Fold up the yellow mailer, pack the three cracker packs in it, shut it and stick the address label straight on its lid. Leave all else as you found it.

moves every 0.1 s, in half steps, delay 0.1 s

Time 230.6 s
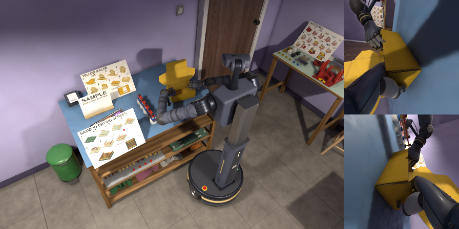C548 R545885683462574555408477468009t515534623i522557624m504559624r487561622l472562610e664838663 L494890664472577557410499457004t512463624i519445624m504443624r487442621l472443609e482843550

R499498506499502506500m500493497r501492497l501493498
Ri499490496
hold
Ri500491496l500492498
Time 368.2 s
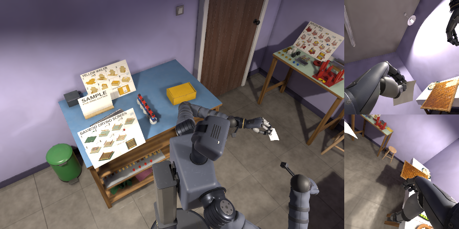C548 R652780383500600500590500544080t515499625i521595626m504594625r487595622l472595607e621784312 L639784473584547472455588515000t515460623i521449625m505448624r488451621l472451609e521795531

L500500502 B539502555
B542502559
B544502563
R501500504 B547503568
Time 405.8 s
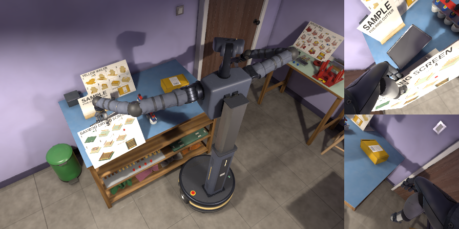C548 R625821670500600500436500577080t515499625i521594625m504595625r487595622l472595607e700742607 L384837534528587459549450428003t515463625i521445626m504447626r487447622l472446609e447762498

Lt501493498i500503499m500502499l500504500
Lt502481492i499508496m500506497r501504498
Lt504470484i499514492m500510495r501506497
Lt504467482i499516492m501510495l501503499
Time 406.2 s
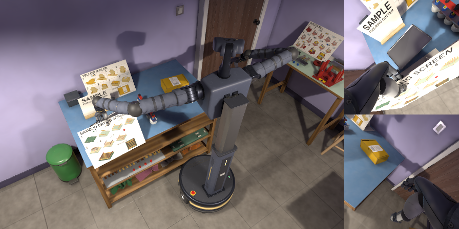C548 R625821670500600500436500577080t515499625i521594625m504595625r487595622l472595607e700742607 L384837534528587458548450428000t515461625i521447625m504447625r487447622l472448610e447763499

Li499516492m501510495l502503499
Lt504469484i499517492
hold
hold
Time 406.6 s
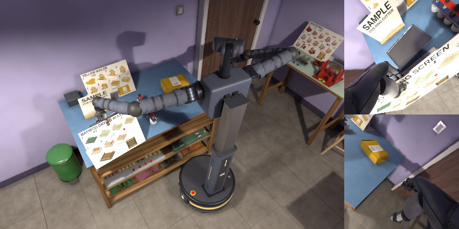C548 R625821670500600500436500577080t515499625i521594625m504595625r487595622l472595607e700742607 L384838534528587459548450428000t516460624i522448625m504448625r487449621l473450609e447763499

hold
hold
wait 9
L502496500
L507488493500500500500
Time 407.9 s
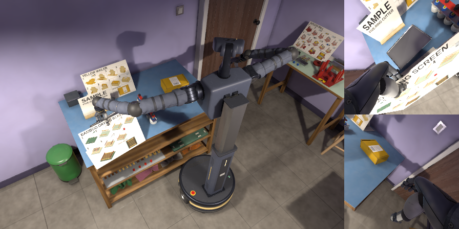C548 R625821670500600500436500577080t515499625i521594625m504595625r487595622l472595607e700742607 L384838534528587459548450428000t516460624i520448625m504448625r487449621l472450609e447763499

L511478483500502500500
L514472479500502500500t502469484m501510495l500501499
L516468478500502500500
L516468478502502498500
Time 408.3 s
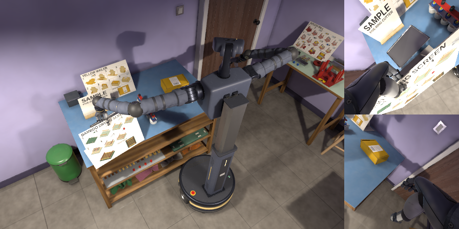C548 R625821670500600500436500577080t515499625i521594625m504595625r487595622l472595607e700742607 L386833531527587459547450427000t516460624i520447625m505448625r487450621l473452608e448759495

L514472481502502498500
L508484488
Lr501501500l500499501
hold
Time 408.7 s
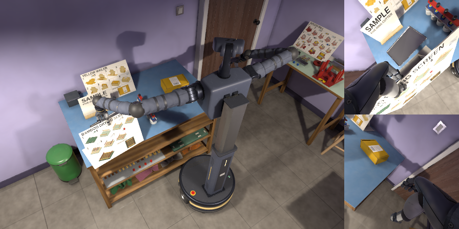C548 R625821670500600500436500577080t515499625i521594625m504595625r487595622l472595607e700742607 L389829527528587459546451426000t516460624i520447625m505449625r488451620l473451608e450755490

L500498502
hold
hold
L502496500
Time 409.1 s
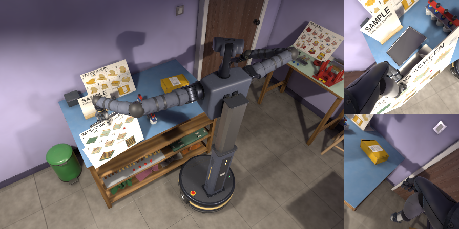C548 R625821670500600500436500577080t515499625i521594625m504595625r487595622l472595607e700742607 L388829528528587459546451426000t516460624i520447625m505449625r488451621l473451609e450755490

hold
hold
hold
L507452505500502498500
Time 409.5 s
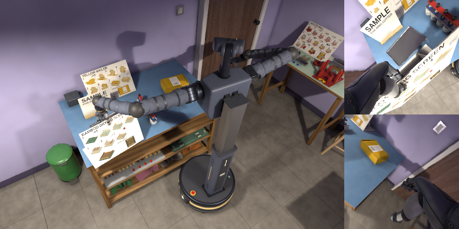C548 R625821670500600500436500577080t515499625i521594625m504595625r487595622l472595607e700742607 L389829527528587459546451426000t516460624i520447625m505449625r488451621l473451609e450755490

L514408509
L519390512500502500500e513472483
L526394517
L539406529500502498500
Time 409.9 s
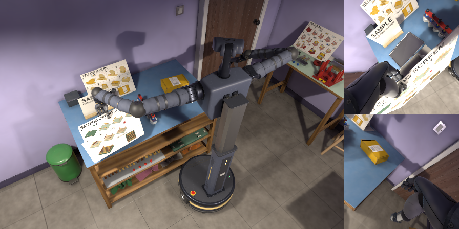C548 R625821670500600500436500577080t515499625i521594625m504595625r487595622l472595607e700742607 L391810530527587459545451425000t516460624i520447625m505449625r488451621l473451609e452751487

L552418542
L559426547500502498500
L563434550500504498500
L573460556
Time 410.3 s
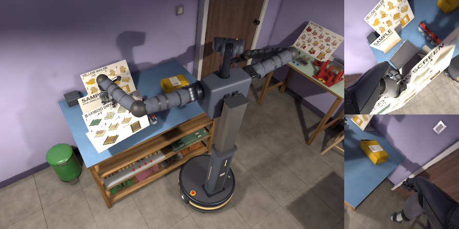C548 R625821670500600500436500577080t515499625i521594625m504595625r487595622l472595607e700742607 L404791540527587458543451424000t516460624i520447625m505449625r488451621l473451609e454747485

L583484565
L585496568
L585498568
L585498566
